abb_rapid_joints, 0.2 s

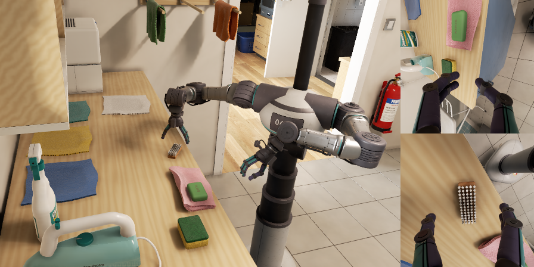R joints 135 112 57 123 -98 -107 -89, 193 -388 62, 0 0 -100, -23 97 0, 83, tips 0 -50 96, 8 49 97, -8 49 97. L joints 93 24 94 106 71 64 -141, 375 -37 130, 41 -46 -79, -53 58 -61, 21, tips 0 17 96, 8 -16 97, -8 -16 97. Torso joints 332. Camera 1260 206 740, -80 -37 -47, -45 89 6
T_ROB_R: MoveAbsJ [134.8,112.1,57.4,122.5,-97.8,-106.7,-89.3], vmax, fine, tool0;
T_ROB_R: g_MoveTo 83.2;
T_ROB_R: Set_thumb [0.0,-50.1,95.9];
T_ROB_R: Set_index [7.6,48.5,97.1];
T_ROB_R: Set_middle [-7.6,49.3,96.9];
T_ROB_L: MoveAbsJ [92.9,23.5,94.1,105.7,71.2,63.6,-140.6], vmax, fine, tool0;
T_ROB_L: g_MoveTo 21.5;
T_ROB_L: Set_thumb [0.0,16.6,96.5];
T_ROB_L: Set_index [7.6,-16.1,97.1];
T_ROB_L: Set_middle [-7.6,-16.3,96.8];
Set_torso [332.0];

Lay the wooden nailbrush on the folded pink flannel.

T_ROB_R: MoveAbsJ [129.9,110.7,56.3,121.7,-98.8,-100.7,-88.1], vmax, fine, tool0;
T_ROB_R: g_MoveTo 76.7;
T_ROB_R: Set_thumb [0.0,-43.0,95.9];
T_ROB_R: Set_index [7.6,42.6,97.1];
T_ROB_R: Set_middle [-7.6,42.3,96.9];
T_ROB_L: MoveAbsJ [93.1,23.5,94.2,105.7,71.4,63.7,-140.6], vmax, fine, tool0;
T_ROB_L: g_MoveTo 21.1;
T_ROB_L: Set_thumb [0.0,16.4,96.4];
T_ROB_L: Set_index [7.6,-16.2,97.0];
T_ROB_L: Set_middle [-7.6,-16.4,96.7];
Set_torso [331.0];
